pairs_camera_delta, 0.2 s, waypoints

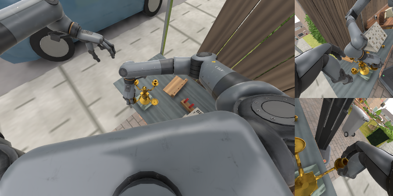R -100 6 682, 3 39 92, -24 90 -37, 34, tips 17 22 124, 26 72 124, 6 72 125, -13 40 66. L -223 -217 520, 23 58 78, -96 25 10, 67, tips 17 -5 124, 27 -88 125, 6 -88 125, -13 -41 67. Base. Head -11 66. Camera 834, 0 -41 -91

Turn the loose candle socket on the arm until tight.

R: position x=-2 y=+0 z=-1 rotation rx=-1.5 ry=-11.6 rz=-27.2 grip=-1 thumb thumb_x=+0 thumb_y=+0 thumb_z=+0 index index_x=+0 index_y=+0 index_z=+0 middle middle_x=+0 middle_y=+0 middle_z=+0 ring ring_x=+0 ring_y=+0 ring_z=+0 | L: position x=+0 y=+0 z=+0 rotation rx=+0.0 ry=+0.1 rz=+0.0 grip=+1 thumb thumb_x=+0 thumb_y=+0 thumb_z=+0 index index_x=+0 index_y=+0 index_z=+0 middle middle_x=+0 middle_y=+0 middle_z=+0 ring ring_x=+0 ring_y=+0 ring_z=+0 | base forward=+0 left=+0 turn_left=+0.0
